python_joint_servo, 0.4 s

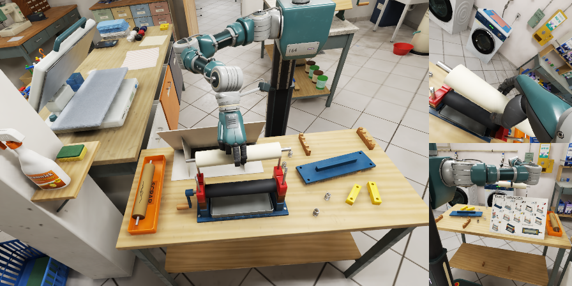R joints 85 61 -79 92 70 -64 30, 633 -292 1128, 0 0 -100, 100 7 0, 44, tips 16 16 125, 24 75 125, 7 75 125, -10 43 56, -22 42 51. Torso joints 798. Base. Camera 1078 -307 1630, -70 -8 -71, -2 99 -10
arm.servo_j([1.488, 1.065, -1.375, 1.604, 1.227, -1.123, 0.518])
arm.gripper.move(0.044)
arm.move_thumb(0.016, 0.016, 0.125)
arm.move_index(0.024, 0.075, 0.125)
arm.move_middle(0.007, 0.075, 0.125)
arm.move_ring(-0.010, 0.043, 0.056)
arm.move_little(-0.022, 0.042, 0.051)
torso.move(0.798)
base.move(0.000, 0.000, 0.000)

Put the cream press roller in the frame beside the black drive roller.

arm.servo_j([1.452, 1.057, -1.437, 1.629, 1.133, -1.067, 0.579])
arm.gripper.move(0.029)
arm.move_thumb(0.018, 0.044, 0.118)
arm.move_index(0.022, 0.060, 0.122)
arm.move_middle(0.006, 0.062, 0.121)
arm.move_little(-0.021, 0.041, 0.051)
